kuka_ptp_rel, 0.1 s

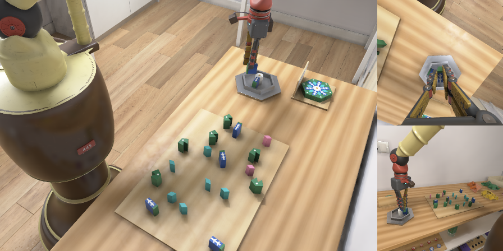R joints -61 36 25 71 0 47 16, 365 601 107, 0 0 -100, -71 70 0, 13. Torso joints 251. Camera 855 -209 773, -47 48 -74, 71 70 1

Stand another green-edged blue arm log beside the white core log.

PTP_REL {A1 0.07, A2 0.13, A3 0.08, A4 -0.02, A5 0.00, A6 -0.19, A7 -0.07}
GRIP(0.0)
